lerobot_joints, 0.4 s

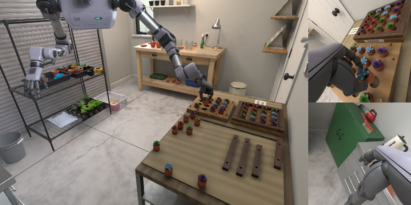R joints -41 8 139 2 -61 7, 259 -290 214, 0 0 -100, 100 0 0, 96, tips 15 -12 123, 26 105 124, 5 106 125, -16 106 122, -40 102 103. L joints -20 45 79 9 -71 112, 239 685 110, 0 0 -100, 25 -97 0, 16, tips 15 -25 124, 22 -67 125, 5 -45 63, -12 -43 56, -28 -40 51. Torso joints 789. Base. Camera 1235 317 622, -88 4 -46, 5 100 -2
{"right_j1.pos": -40.8, "right_j2.pos": 8.4, "right_j3.pos": 138.7, "right_j4.pos": 1.8, "right_j5.pos": -61.0, "right_j6.pos": 7.1, "right_grip.pos": 100, "right_thumb_x.pos": 15.0, "right_thumb_y.pos": -12.1, "right_thumb_z.pos": 123.1, "right_index_x.pos": 25.9, "right_index_y.pos": 105.4, "right_index_z.pos": 124.4, "right_middle_x.pos": 5.0, "right_middle_y.pos": 106.3, "right_middle_z.pos": 125.3, "right_ring_x.pos": -16.1, "right_ring_y.pos": 106.2, "right_ring_z.pos": 121.7, "right_little_x.pos": -39.7, "right_little_y.pos": 102.0, "right_little_z.pos": 103.2, "left_j1.pos": -20.4, "left_j2.pos": 45.0, "left_j3.pos": 78.9, "left_j4.pos": 9.3, "left_j5.pos": -71.3, "left_j6.pos": 111.9, "left_grip.pos": 17, "left_thumb_x.pos": 15.1, "left_thumb_y.pos": -25.2, "left_thumb_z.pos": 123.9, "left_index_x.pos": 22.3, "left_index_y.pos": -67.3, "left_index_z.pos": 125.3, "left_middle_x.pos": 5.0, "left_middle_y.pos": -45.0, "left_middle_z.pos": 62.8, "left_ring_x.pos": -11.8, "left_ring_y.pos": -43.0, "left_ring_z.pos": 55.9, "left_little_x.pos": -27.8, "left_little_y.pos": -40.4, "left_little_z.pos": 51.1, "t1.pos": 788.9, "forward.pos": 0.0, "left.pos": 0.0, "turn_left.pos": 0.0}

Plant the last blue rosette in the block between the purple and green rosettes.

{"right_j1.pos": -40.8, "right_j2.pos": 8.4, "right_j3.pos": 138.7, "right_j4.pos": 1.8, "right_j5.pos": -61.0, "right_j6.pos": 7.1, "right_grip.pos": 100, "right_thumb_x.pos": 15.0, "right_thumb_y.pos": -12.0, "right_thumb_z.pos": 123.1, "right_index_x.pos": 25.9, "right_index_y.pos": 105.4, "right_index_z.pos": 124.4, "right_middle_x.pos": 5.0, "right_middle_y.pos": 106.3, "right_middle_z.pos": 125.3, "right_ring_x.pos": -16.1, "right_ring_y.pos": 106.2, "right_ring_z.pos": 121.8, "right_little_x.pos": -39.7, "right_little_y.pos": 102.0, "right_little_z.pos": 103.2, "left_j1.pos": -15.8, "left_j2.pos": 39.8, "left_j3.pos": 70.3, "left_j4.pos": 4.3, "left_j5.pos": -66.3, "left_j6.pos": 109.5, "left_grip.pos": 1, "left_thumb_x.pos": 17.3, "left_thumb_y.pos": -36.2, "left_thumb_z.pos": 121.2, "left_index_x.pos": 21.3, "left_index_y.pos": -57.3, "left_index_z.pos": 122.7, "left_middle_x.pos": 5.0, "left_middle_y.pos": -44.8, "left_middle_z.pos": 63.2, "left_ring_x.pos": -11.6, "left_ring_y.pos": -42.7, "left_ring_z.pos": 55.9, "left_little_x.pos": -27.6, "left_little_y.pos": -40.5, "left_little_z.pos": 51.1, "t1.pos": 788.9, "forward.pos": 0.0, "left.pos": 0.0, "turn_left.pos": 0.0}
